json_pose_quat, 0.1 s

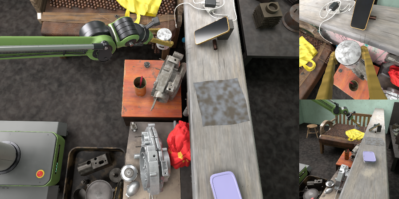R 937 463 825, 57 42 -71, 60 -80 0, 66. Camera 874 -123 1648, 0 34 -94, 100 1 1
{"arm": {"position": [0.937, 0.463, 0.825], "rotation": [0.120, -0.876, -0.292, -0.364], "gripper": 0.066}}

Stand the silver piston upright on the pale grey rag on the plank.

{"arm": {"position": [0.973, 0.424, 0.846], "rotation": [0.113, -0.880, -0.277, -0.368], "gripper": 0.057}}
